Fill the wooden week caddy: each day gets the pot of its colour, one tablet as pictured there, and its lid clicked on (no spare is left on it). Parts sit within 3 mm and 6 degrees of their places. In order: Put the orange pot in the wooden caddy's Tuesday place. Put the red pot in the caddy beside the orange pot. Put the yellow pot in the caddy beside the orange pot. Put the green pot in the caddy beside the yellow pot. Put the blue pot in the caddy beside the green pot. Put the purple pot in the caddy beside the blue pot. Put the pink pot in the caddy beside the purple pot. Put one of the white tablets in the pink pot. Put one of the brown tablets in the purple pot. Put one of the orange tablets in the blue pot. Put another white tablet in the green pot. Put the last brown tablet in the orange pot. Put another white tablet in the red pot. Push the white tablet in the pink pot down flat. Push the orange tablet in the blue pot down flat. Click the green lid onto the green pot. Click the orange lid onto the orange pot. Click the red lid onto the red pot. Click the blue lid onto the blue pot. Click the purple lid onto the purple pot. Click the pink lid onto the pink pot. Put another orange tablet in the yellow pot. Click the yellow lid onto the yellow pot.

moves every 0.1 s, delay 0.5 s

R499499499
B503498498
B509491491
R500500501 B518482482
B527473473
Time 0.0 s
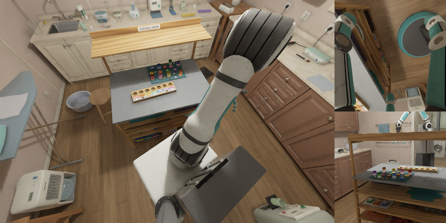C558 R593673370500600500418500443158t500410647i585472647m553573647r447573647l415472647e547539313

B535465466
B540459460
B544456456
B545454454
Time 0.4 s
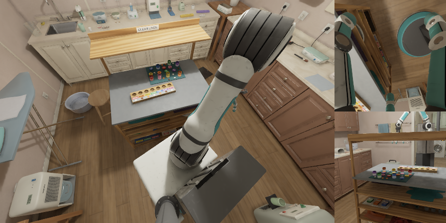C558 R593673370500600500418500443158t500410647i585472647m553573647r447573647l415472647e547539315

B545453454
B543455456
B540460459
B534465464
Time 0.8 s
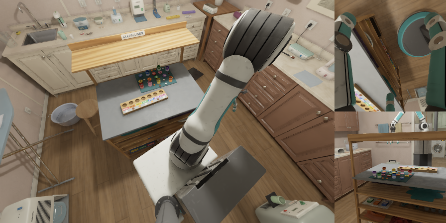C558 R593673370500600500418500443158t500410647i585472647m553573647r447573647l415472647e547539314

B528472472
B520481480
B511490489
hold
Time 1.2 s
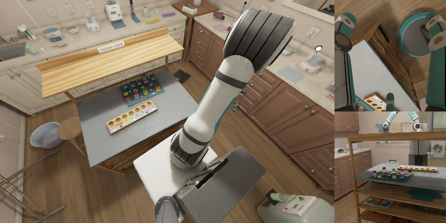C559 R593674369500600500418500443158t500410647i585472647m553573647r447573647l415472647e547539312

hold
hold
hold
hold
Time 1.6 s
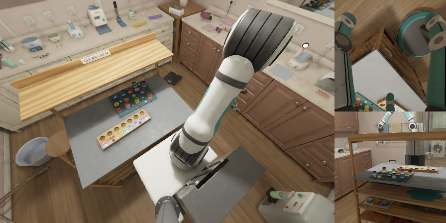C559 R592674368500600500418500443158t500410647i585472647m553573647r447573647l415472647e546539311

hold
hold
hold
hold
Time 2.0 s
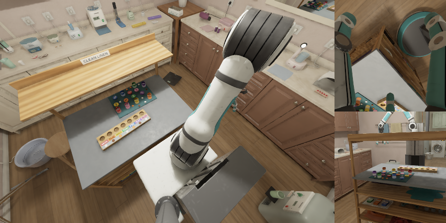C558 R593673370500600500418500443158t500410647i585472647m553573647r447573647l415472647e547539314

R499503499e500503500
R499508500e500509500
R499515500e500516500
R500520500e500520500
R500525499e502523502
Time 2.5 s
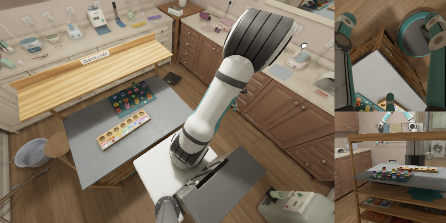C558 R593673370500600500418500443158t500410647i585472647m553573647r447573647l415472647e547539314

R500525499e502523502
R499523499e501522501
R499520500e500521500
R499520500e500521500
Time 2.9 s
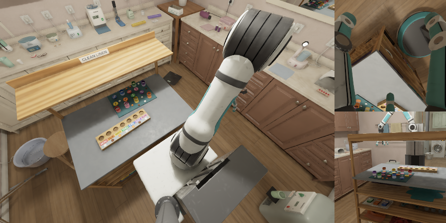C558 R593674370500600500418500443158t500410647i585472647m553573647r447573647l415472647e547539314

R500520499e500521500
R500520499e500521500
R499520499e500521500
R499520500e500521500
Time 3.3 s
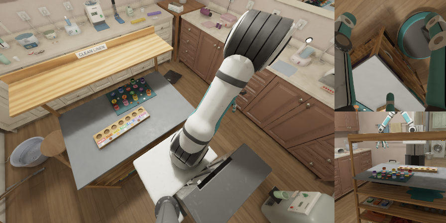C558 R593675370500600500418500443158t500410647i585472647m553573647r447573647l415472647e548540314

R499519500e499520499
R500519500e499520499
R500519499e500521499
R500520499e500521500
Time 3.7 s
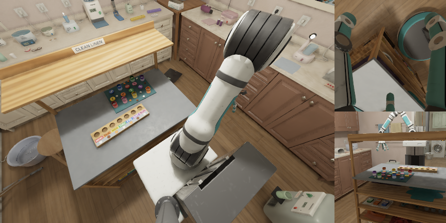C558 R593675369500600500418500443158t500410647i585472647m553573647r447573647l415472647e548540315

R499519499e499520499
R499514500e497519497
R499507500e497512497
hold
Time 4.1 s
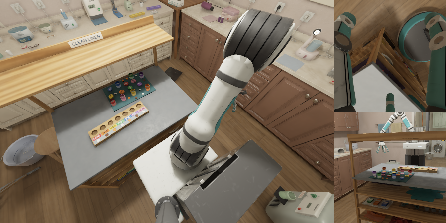C558 R593675370500600500418500443158t500410647i585472647m553573647r447573647l415472647e548540314

hold
hold
hold
hold
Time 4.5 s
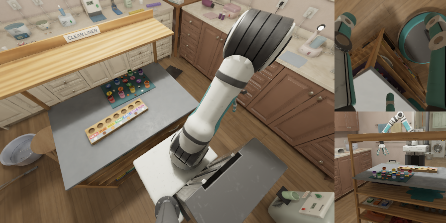C558 R593673370500600500418500443158t500410647i585472647m553573647r447573647l415472647e547539313

hold
R500499499
Re497504497
Re495507494
Re494509493
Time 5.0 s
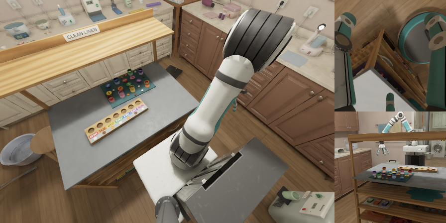C558 R593673370500600500418500443158t500410647i585472647m553573647r447573647l415472647e547539313

R499498500e494510492
Re493512492
Re492514491
Re492515490
Re492516490
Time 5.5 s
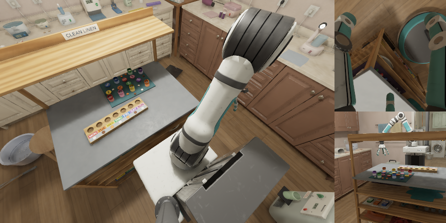C558 R593669369500600500418500443158t500410647i585472647m553573647r447573647l415472647e545538312

Re492517491
Re493517491
Re493517491
Re493517491
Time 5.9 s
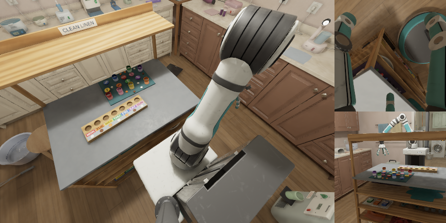C558 R593662370500600500418500443158t500410647i585472647m553573647r447573647l415472647e542536308

Re494517492
Re495515493
R500500500e496513495
Re497511496
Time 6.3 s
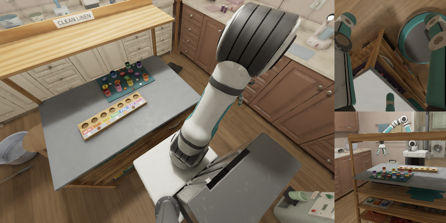C558 R593653370500600500418500443158t500410647i585472647m553573647r447573647l415472647e539534304

Re498509497
hold
hold
hold
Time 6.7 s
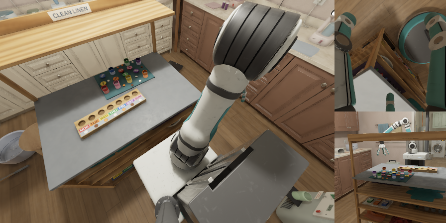C558 R593645370500600500418500443158t500410647i585472647m553573647r447573647l415472647e537533301

hold
R488501505501501500500t500502500i498501500m499498500r501498500l502501500
R475500510502502501500t500505500i495502500m497496500r503496500l505502500
R464500515502503501500t500508500i492503500m495493500r505493500l508503500
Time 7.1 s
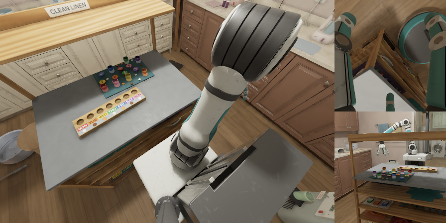C558 R593642370500600500418500443158t500410647i585472647m553573647r447573647l415472647e536532300

R458500519502504501500t500510500i491503500m494492500r506492500l509503500
R452500521503504501500t500510500i490503500m494492500r506492500l510503500
R449500522504504502500t500507500i490503500m494492500r506492500l510503500
R448499523504504502500t500506500i490503500m494491500r506491500l510503500
R449500523503505503500t500505500i490503500m494491500r506491500l510503500
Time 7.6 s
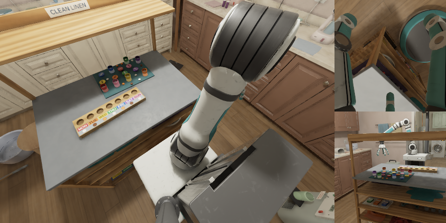C558 R586643373499600502417500444156t500414647i582474647m551569647r449569647l418474647e533532299

R449500523504505503500t500506500i490503500m494491500r506491500l510503500
R449500523504505503500t500507500i490503500m493491500r507491500l510503500
R448499522504504502500t500508500i489503500m493491500r507491500l511503500
R448500523503504502500t500508500i489504500m493491500r507491500l511504500
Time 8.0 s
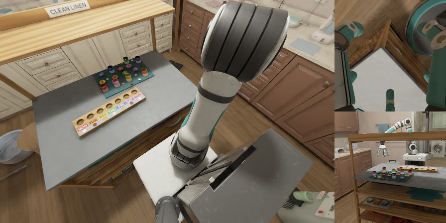C558 R566643382498600506414501450131t500425647i569478647m543559647r457559647l431478647e529531298

R449500523503504503500t500509500i489504500m493491500r507491500l511504500
R450500523503504503500t500509500i489504500m493491500r507491500l511504500
R450499522504504503500t500509500i489504500m493491500r507491500l511504500
R449499523504504503500t500509500i489504500m493490500r507490500l511504500
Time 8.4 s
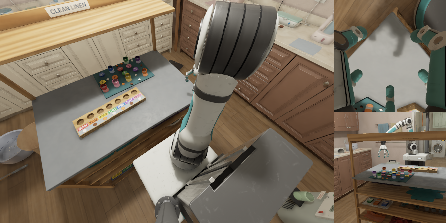C558 R544643392496599511410501456108t500433647i557481647m535548647r465548647l443481647e525531299

R449499523504505503500t500510500i494502500m497495500r503495500l506502500
R449500523503505503500t500511500i494502500m497495500r503495500l506502500
R449500522503504503500t500511500i496501500m497496500r503496500l504501500
R449500522504504503500t500506500
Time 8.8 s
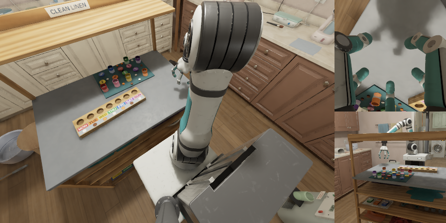C558 R522643402494599515408500462083t500444647i545486647m527538647r473538647l456486647e522532304

R449499522504504503500t500506500
R450499522503504503500t500503499i495501499m498497499r502497499l504501499
R453500521503504503500t500507498i491503497m495493497r505493497l509503497
R456500520503504503500t500502500i500500499m500501500r500501500l500500499
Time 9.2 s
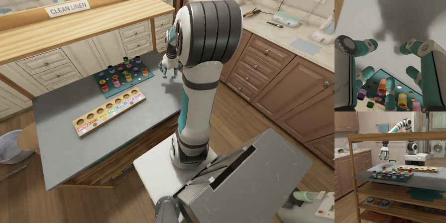C558 R500643412492598520405499468062t500457647i536489647m522530647r478530647l464489647e517534312

R463499516503503503500i503499500l497499500
R472499512502502502500m503504501r497504501
R485499507501501502500i502499501l498499501
hold
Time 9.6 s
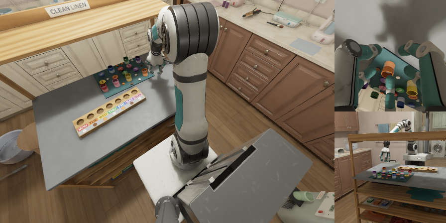C558 R478643422490596525404497474052t500464647i532490647m519527647r481527647l468490647e510539320

hold
R501498499
hold
hold
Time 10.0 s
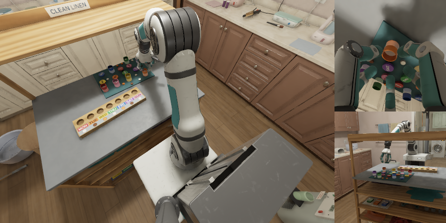C558 R463643429489595529403495478052t500466647i532490646m520528647r480528647l468490646e505542325

R501499499
R502498499
hold
R501499499
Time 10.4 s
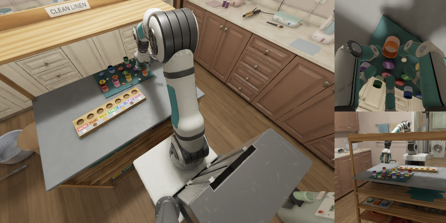C558 R463643429488595529403494478053t500466647i533489647m520528647r480528647l467489647e505542325

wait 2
R499508505497504499500
R496516510493508499500
R494521512490510498500
R495519511491509498500
R498511506495505499500
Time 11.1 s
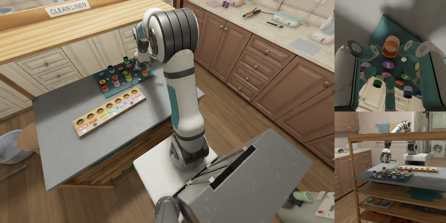C558 R463643429488595529403494478053t500466647i533489647m520528647r480528647l467489647e505542324

hold
hold
R501499499
R501501500t500502500i498501500m499499500r501499500l502501500
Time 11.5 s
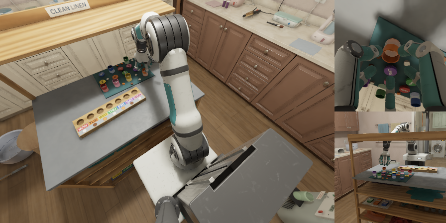C558 R461651433493598518401495491053t500466647i533489647m520528647r480528647l467489647e501550335

R501508500t500506500i495502500m497496500r503496500l505502500
R501515500500500501500
R500517500t500506500i495502500m497496500r503496500l505502500
R500513499t500506500i495502500m497496500r503496500l505502500
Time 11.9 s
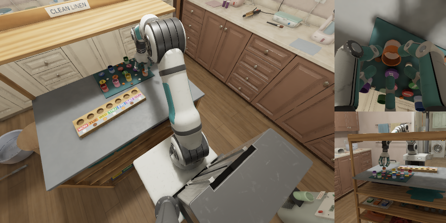C558 R461651434494598517400495492053t500466647i533489647m520528647r480528647l467489647e500551336

R500506499t500506500i495502500m497496500r503496500l505501500
R501501499t500506500i495502500m497496500r503496500l505501500
Rt500501500i499500500m497496500r500499500l505502500
Rt500503498i496501498m498496498r503496498l504501498
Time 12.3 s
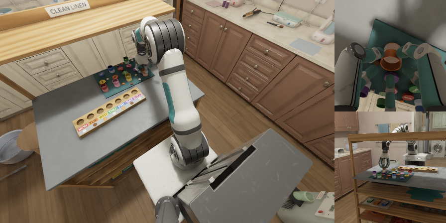C558 R461657434493598517400494492043t500472647i528491647m518524647r482524647l472491647e500553338

R501497500t500507496i491502495m495492495r506492495l508503495
R500493498t500510495i487504493m492489493r508488493l512504493
R493490489500501500500i488504494r508489494
R485489478r507490495l511504495
R477490469500501500500m493490495
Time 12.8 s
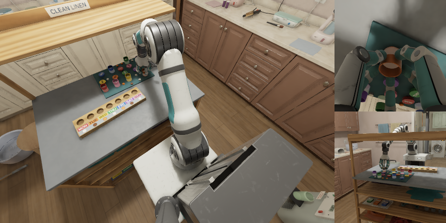C558 R461659434493598517400494492036t500476648i525492647m515522648r484522647l476492648e500553338

R473491463
R470492458499501500500
R468493455499502500500
R467494454499502500500
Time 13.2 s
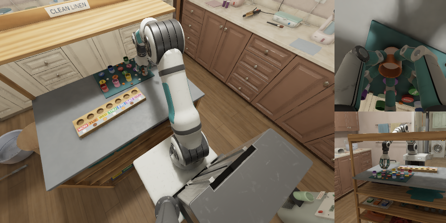C558 R458656431493598517400494493033t500477646i523492646m515521646r485521646l477492646e499550334

R467495454500502500500
R467496455500502500500
R467496455499502501500
R467497455499502501500
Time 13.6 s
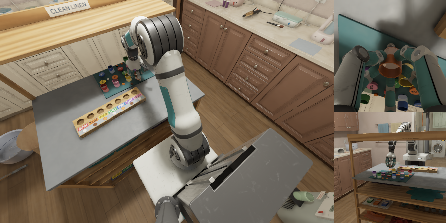C558 R446653415494598517400494495033t500477646i523492646m515521646r485521646l477492646e496545325

R467497454499502500500
R467498454499502500500
R467498455500502500500
R468499455500502500500
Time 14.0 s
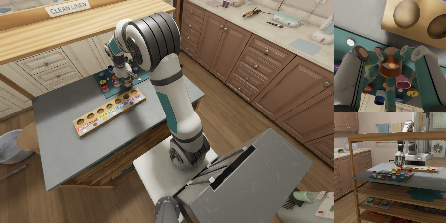C558 R432651396494598517400495498033t500477646i523492646m515521646r485521646l477492646e493541316

R467499455499502501500
R467499455499502501500
R468499455499502500500
R469499457500502500500
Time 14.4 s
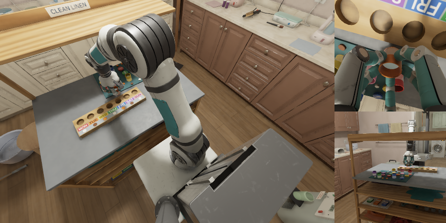C558 R417650377495598517400495501033t500477646i523492646m515521646r485521646l477492646e489540309

R471499460
R476499466
R482499474499501501500
R491499486
